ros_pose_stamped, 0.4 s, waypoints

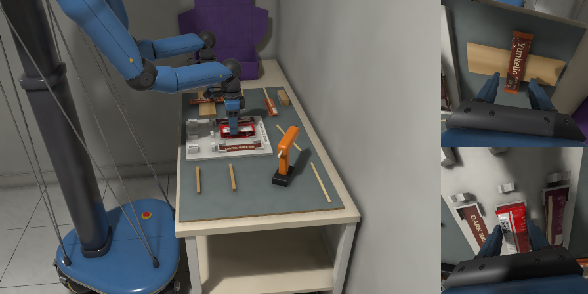R 498 -5 57, 0 0 -100, 1 100 0, 53. L 431 281 73, 0 0 -100, 0 100 0, 61. Base. Camera 392 -1208 772, 4 83 -55, 100 -8 -4
right_pose: {position: {x: 0.4981, y: -0.0048, z: 0.0571}, orientation: {x: 0.003, y: 1.000, z: -0.001, w: 0.001}}
right_gripper: {position: 0.0531}
left_pose: {position: {x: 0.4308, y: 0.2806, z: 0.0726}, orientation: {x: -0.001, y: 1.000, z: 0.000, w: 0.001}}
left_gripper: {position: 0.0611}
base: {forward: 0.0000, left: 0.0000, turn_left: 0.000}

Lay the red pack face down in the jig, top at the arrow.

right_pose: {position: {x: 0.4981, y: -0.0048, z: 0.0351}, orientation: {x: 0.003, y: 1.000, z: 0.004, w: 0.003}}
right_gripper: {position: 0.0518}
left_pose: {position: {x: 0.4308, y: 0.2806, z: 0.0406}, orientation: {x: -0.001, y: 1.000, z: -0.002, w: -0.001}}
base: {forward: 0.0002, left: -0.0001, turn_left: 0.000}
